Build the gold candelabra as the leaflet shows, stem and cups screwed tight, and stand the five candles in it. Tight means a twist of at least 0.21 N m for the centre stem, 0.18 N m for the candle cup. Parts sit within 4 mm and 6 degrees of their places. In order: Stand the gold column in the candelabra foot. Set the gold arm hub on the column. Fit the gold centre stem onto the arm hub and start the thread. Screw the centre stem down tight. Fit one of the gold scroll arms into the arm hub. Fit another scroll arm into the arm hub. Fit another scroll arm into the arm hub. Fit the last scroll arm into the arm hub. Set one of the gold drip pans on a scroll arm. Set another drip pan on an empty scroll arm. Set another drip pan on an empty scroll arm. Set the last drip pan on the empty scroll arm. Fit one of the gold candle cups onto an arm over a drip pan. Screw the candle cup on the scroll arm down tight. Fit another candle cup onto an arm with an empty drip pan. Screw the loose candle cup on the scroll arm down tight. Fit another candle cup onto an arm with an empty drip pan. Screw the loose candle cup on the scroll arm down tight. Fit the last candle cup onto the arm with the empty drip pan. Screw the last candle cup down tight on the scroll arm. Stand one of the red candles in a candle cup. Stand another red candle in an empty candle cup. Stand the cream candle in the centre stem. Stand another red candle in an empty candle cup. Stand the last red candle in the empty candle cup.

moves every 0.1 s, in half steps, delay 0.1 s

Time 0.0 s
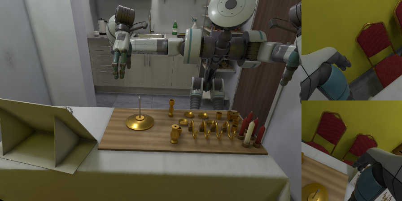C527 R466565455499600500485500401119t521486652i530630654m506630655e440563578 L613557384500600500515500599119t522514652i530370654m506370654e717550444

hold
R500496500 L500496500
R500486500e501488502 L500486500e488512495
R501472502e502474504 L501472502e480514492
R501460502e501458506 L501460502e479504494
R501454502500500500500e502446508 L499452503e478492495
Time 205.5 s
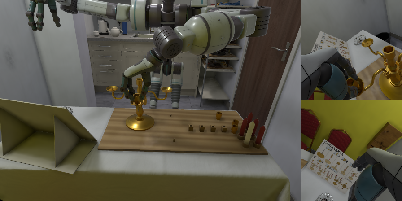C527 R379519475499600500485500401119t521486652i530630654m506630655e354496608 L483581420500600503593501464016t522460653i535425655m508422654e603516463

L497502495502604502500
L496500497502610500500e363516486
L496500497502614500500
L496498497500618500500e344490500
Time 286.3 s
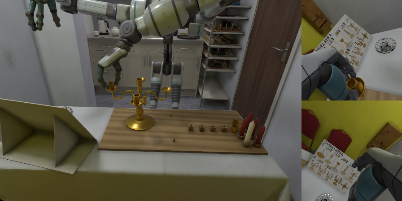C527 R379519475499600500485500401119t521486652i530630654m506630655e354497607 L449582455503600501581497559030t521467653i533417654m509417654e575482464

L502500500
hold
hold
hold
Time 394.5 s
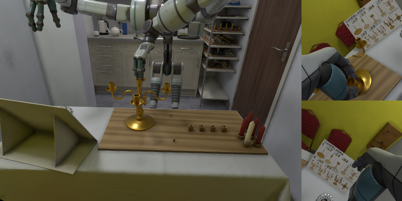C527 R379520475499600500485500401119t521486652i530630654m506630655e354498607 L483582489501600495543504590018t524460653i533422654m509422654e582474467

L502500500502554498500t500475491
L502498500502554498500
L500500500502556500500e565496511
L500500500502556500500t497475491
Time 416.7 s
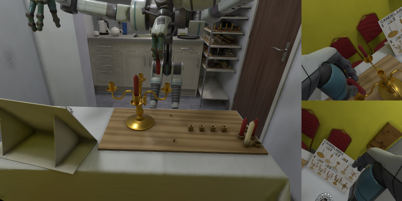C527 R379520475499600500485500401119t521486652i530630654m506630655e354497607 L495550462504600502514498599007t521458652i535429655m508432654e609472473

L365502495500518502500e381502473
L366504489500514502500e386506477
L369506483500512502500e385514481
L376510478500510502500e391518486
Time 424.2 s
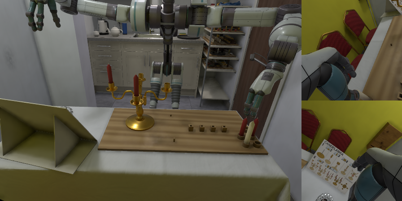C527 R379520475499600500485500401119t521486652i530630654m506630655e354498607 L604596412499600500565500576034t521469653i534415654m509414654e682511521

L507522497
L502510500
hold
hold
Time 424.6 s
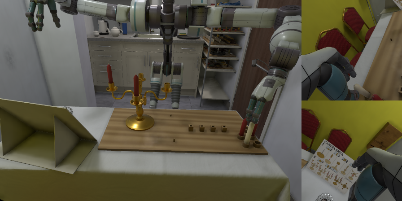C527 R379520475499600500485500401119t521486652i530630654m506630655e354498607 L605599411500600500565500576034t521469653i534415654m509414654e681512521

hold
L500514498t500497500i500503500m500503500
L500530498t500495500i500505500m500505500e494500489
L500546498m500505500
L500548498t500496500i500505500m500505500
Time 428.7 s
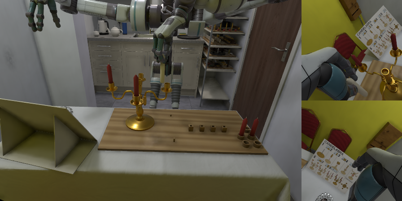C527 R379520475499600500485500401119t521486652i530630654m506630655e354497607 L503547447500600500561500580008t522456652i534428654m508428654e631475480

L400480538500498502500e406472466
L428496526e429486476
L455506516e456492485
L481508507e481498493
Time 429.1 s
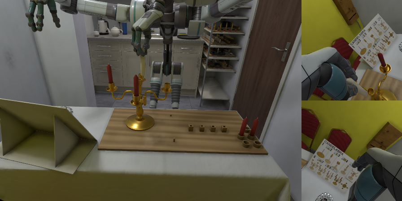C527 R378520475499600500485500401119t521486652i530630654m506630655e354497607 L484544454500600500560500580008t522456652i534428654m508428654e615471475

Le496502497
hold
hold
hold
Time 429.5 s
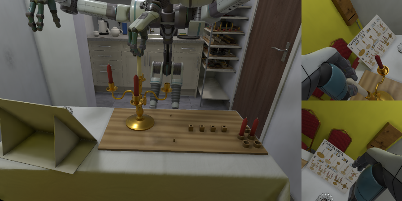C527 R379520475499600500485500401119t521486652i530630654m506630655e354497607 L484544455499600500560500580008t522456652i534428654m508428654e615471475

L498502500
L500506500
L500508500
L500510500
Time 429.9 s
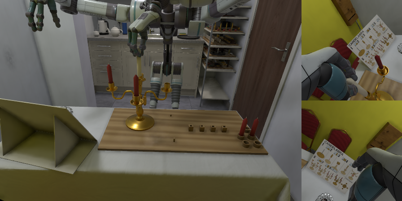C527 R379520475499600500485500401119t521486652i530630654m506630655e354497607 L484545455499600500560500580008t522456652i534428654m508428654e615472474

L500510500500500502500
L500510500
L500510500
L500510500
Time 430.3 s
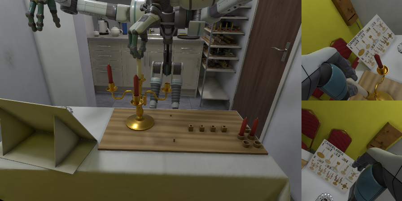C527 R379520475499600500485500401119t521486652i530630654m506630655e354497607 L484547455498600500560501580008t522456652i534428654m508428654e615473474

L500510500
L500510500
L500510500t501476491m500511495
L500512500
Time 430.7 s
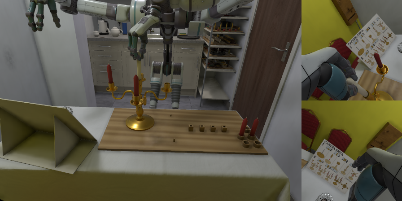C527 R379520475499600500485500401119t521486652i530630654m506630655e354497607 L483549455498600500560501580008t522456652i534428654m508428654e615475473

L500512500
L500514500
L500512500e498498500
L500512500
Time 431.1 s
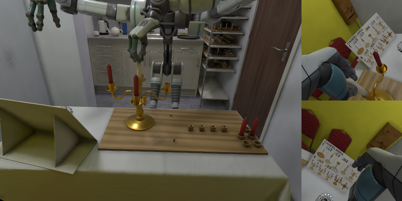C527 R379520475499600500485500401119t521486652i530630654m506630655e354497607 L484552454498600500560501580008t521457652i534428654m508428654e614476473

L500510500
L500512502
L500510500
L500508500
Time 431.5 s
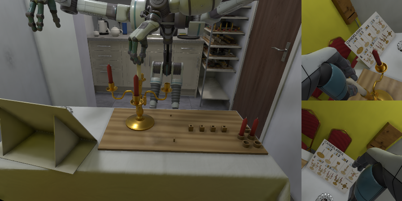C527 R379520475499600500485500401119t521486652i530630654m506630655e354497607 L483554455498600500560501580008t521457652i534428654m508428654e614476472

hold
L500500500
hold
hold
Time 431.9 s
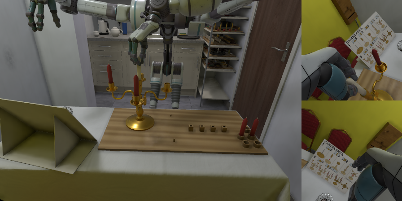C527 R379520475499600500485500401119t521486652i530630654m506630655e354497607 L483554455498600500560501580008t521457652i534428654m508428654e614476472

hold
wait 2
Lt501488496i499508497m500506498
Lt500499500i500501500m500501500
Lt500501500i500499500m500499500
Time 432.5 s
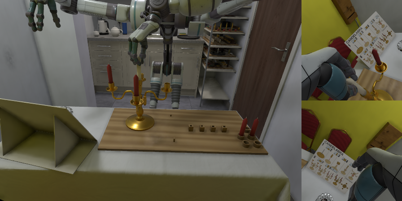C527 R379520475499600500485500401119t521486652i530630654m506630655e354497607 L483554455498600500560501580009t521457652i534428654m509428654e614476472

hold
Lt500500499i499499500m500499500
Li499499500m500499500
Lt500504500i500495500m500494500
L500498500t500509501i500490500m500489500
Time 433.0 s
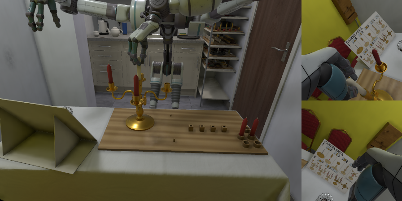C527 R379520475499600500485500401119t521486652i530630654m506630655e354497607 L483554455498600500560501580015t521460652i533424655m508425654e614476472

L500480500t500511501i500489500m500488500
L502460500t500506500i500494500m500494500
L502438498t500502500
L507432495e514466518
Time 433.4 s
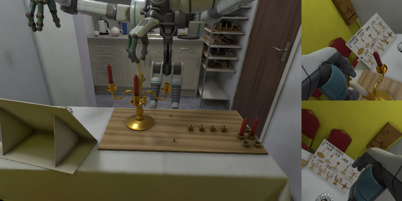C527 R379520475499600500485500401119t521486652i530630654m506630655e354497607 L484547454498600500560501580034t521469653i534415655m508414654e615474474

L525450481e531476521
L552480465e551498522
L582510449e577526523
L604524440m501500500e595540530
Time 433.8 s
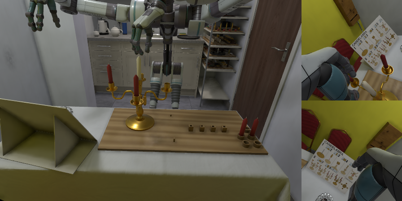C527 R378520475500600500485500401119t521486652i530630654m506630655e354498607 L492541449499600500560501580034t521469653i534415655m508415654e624472478

L616536438502502500500e602546537
L619540443e601548543
L621542449e600548549
L622546455500502498500e594548552
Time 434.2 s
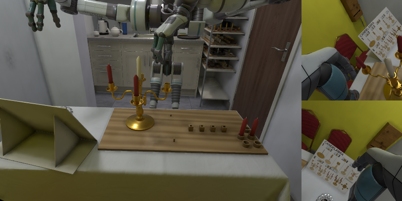C527 R379520475500600500485500401119t521486652i530630654m506630655e354498607 L519550436498600501561501579034t521469653i534415655m509415654e645482486

L623546457e587548555
L625552462e582548558
L624552465e578546562
L624552469500502500500e573544565
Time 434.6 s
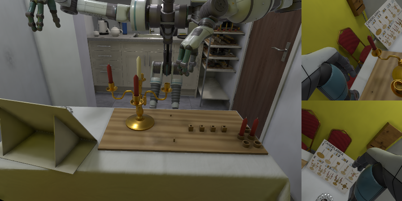C527 R379520475500600500485500401119t521486652i530630654m506630655e354498607 L544560428499600501562500579034t521469653i534415655m509415654e662492498

L625552474e567544566
L626554478500502498500e563544568
L624558484e557542567
L623562486e551540566
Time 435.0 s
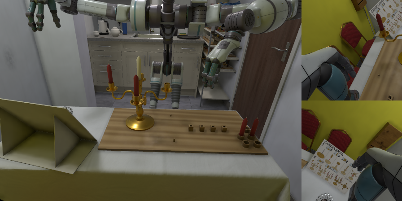C527 R379520475500600500485500401119t521486652i530630654m506630655e354498607 L566570425499600501563500578034t521469653i534415655m509415654e674501512

L623564490498502500500e547536567
L622568495500502498500
L615574501
L607582503
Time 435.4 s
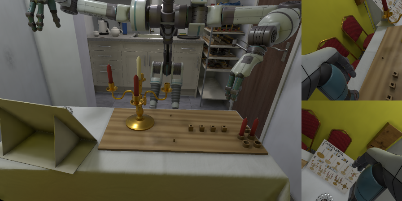C527 R379520475499600500485500401119t521486652i530630654m506630655e354498607 L590583423499600501564500577034t521469653i534415655m509415654e683508525

L588588507
L566586506
L538570505e505510509
L518550503
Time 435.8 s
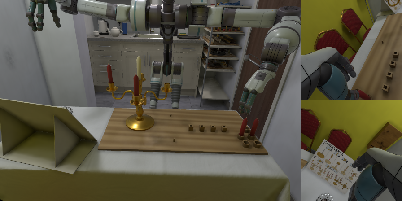C527 R379520475499600500485500401119t521486652i530630654m506630655e354498607 L604600425499600501564500577034t521469653i534415655m509415654e686513531

L504524501498502500500
hold
hold
hold
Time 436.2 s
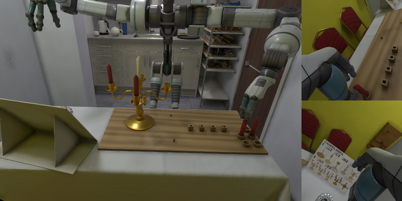C527 R379520475499600500485500401119t521486652i530630654m506630655e354498607 L605603425499600500564500577034t521469653i534415655m509415654e686513530

L500516500t500497500i500504500m500503500
L500532500t500495500i500505500m500504500
L500548500500500498500i500505500m500504500
L502548498t500496500i500505500m500505500
L500542500t500496500i500505500m500504500
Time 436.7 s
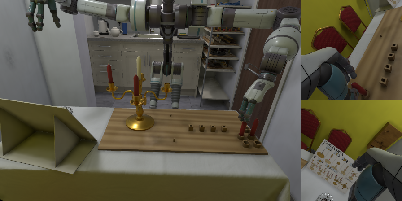C527 R379520475499600500485500401119t521486652i530630654m506630655e354498607 L605610425500600500564500577025t521464653i534420655m509419654e685515528

L500526500t500496500i500505500m500505500
L500512500t500496500i500505500m500505500
Lt500496500i500505500m500505500
Lt500496500i500506500m500505500
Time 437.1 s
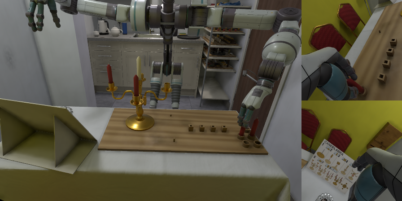C527 R379520475499600500485500401119t521486652i530630654m506630655e354498607 L605615424500600500564500577013t521460653i534427655m509425654e684516527

Lt500499500i500501500m499500500
Lt501489497i499505498m499504498
Lt502478493i498509496m499509496
Lt503472489i497513494m499512494
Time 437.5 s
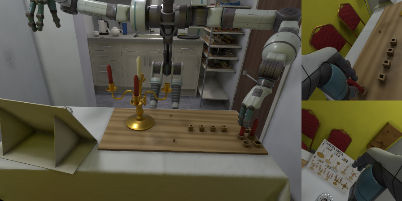C527 R379520475499600500485500401119t521486652i530630654m506630655e354498607 L605615424500600500564500577010t521458653i534428655m509427654e684516527

L500500500t503474490
Lt503474490i497515495m499513494
hold
hold
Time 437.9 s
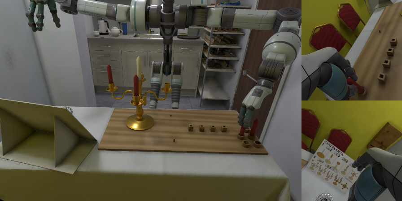C527 R379520475499600500485500401119t521486652i530630654m506630655e354498607 L605615424500600500564500577008t521456653i533428655m508427654e684516527

L500484500
L500462500
L494430501500498500500e509482520
L483410508e509478520
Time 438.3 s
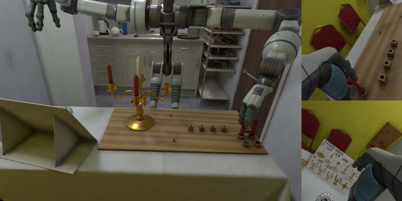C527 R379520474499600500485500401119t521486652i530630654m506630655e354498607 L605610424500600500564500577008t521456653i533428655m508427654e686515529

L458398512e505480511
L436402523502498500500e500482500
L415406526e495476489
L405416531500498502500
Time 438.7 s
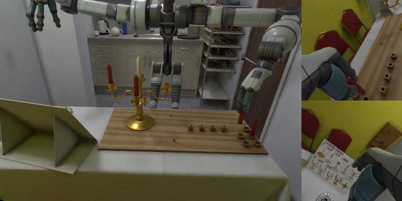C527 R379520475499600500485500401119t521486652i530630654m506630655e354497607 L594588428500600500563500578008t521456653i533428655m508427654e686510530

L396428533502498502500
L394434535502496502500
L392438537e473468450
L390440537500498502500e465462446
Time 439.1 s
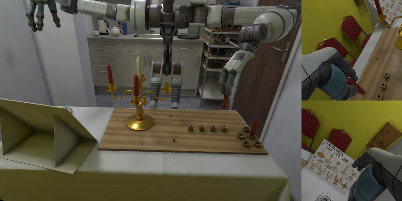C527 R379520475499600500485500401119t521486652i530630654m506630655e354497607 L576576434499600500561500579008t521456653i533428655m508427654e682505522

L388442536500498502500e460462440
L387446538502498502500e451462434
L387448538502498502500e445460431
L385452538502496502500e440458429
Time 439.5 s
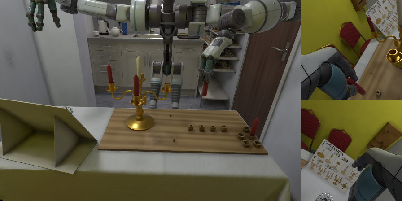C527 R379520475499600500485500401119t521486652i530630654m506630655e354497607 L550564443498600501560501580008t521456653i533428655m508427654e672497510

L383450538e432454427
L385456540500498502500e424454428
L396466535e423460434
L409476531e427466443
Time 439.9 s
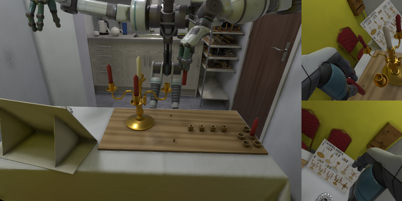C527 R379520475499600500485500401119t521486652i530630654m506630655e354497607 L530555450497600501558501581008t521456653i533428655m508427654e658489495

L434490523500500502500e445476460
L462506515
L483508506
hold
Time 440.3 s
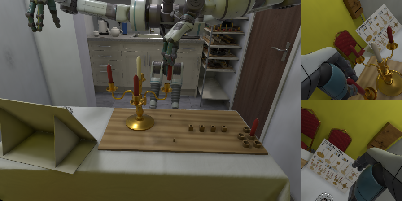C527 R379520475499600500485500401119t521486652i530630654m506630655e354497607 L518554454497600500558502582008t521456653i533428655m508427654e649485489

hold
hold
hold
L500502500i497516494m500512495
